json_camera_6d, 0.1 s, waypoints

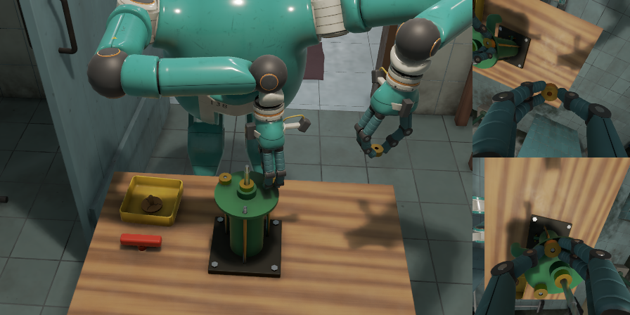R 69 40 1215, 4 83 55, 21 53 -82, 19, tips 0 -18 146, 12 19 147, -12 18 147. L 275 -21 1131, -13 76 64, 96 -7 28, 15, tips 0 16 145, 12 -16 145, -12 -16 145. Base. Camera 1049, -1 -74 -67
{"right": {"position": [0.069, 0.040, 1.215], "rotation": [0.976, -0.151, 0.155, 0.212, 0.534, -0.818], "gripper": 0.019, "thumb": [0.000, -0.018, 0.146], "index": [0.012, 0.019, 0.147], "middle": [-0.012, 0.018, 0.147]}, "left": {"position": [0.275, -0.021, 1.131], "rotation": [-0.263, -0.645, 0.718, 0.956, -0.074, 0.284], "gripper": 0.015, "thumb": [0.000, 0.016, 0.145], "index": [0.012, -0.016, 0.145], "middle": [-0.012, -0.016, 0.145]}, "base": [0.000, 0.000, 0.000]}

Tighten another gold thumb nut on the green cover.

{"right": {"position": [0.069, 0.040, 1.216], "rotation": [0.978, -0.144, 0.149, 0.204, 0.538, -0.818], "gripper": 0.001, "thumb": [0.000, 0.017, 0.124], "index": [0.012, -0.008, 0.134], "middle": [-0.012, -0.010, 0.133]}, "left": {"position": [0.276, -0.020, 1.132], "rotation": [-0.263, -0.646, 0.716, 0.956, -0.075, 0.283], "gripper": 0.000, "thumb": [0.000, -0.004, 0.135], "index": [0.012, -0.001, 0.140], "middle": [-0.012, 0.001, 0.137]}, "base": [0.000, 0.000, 0.000]}
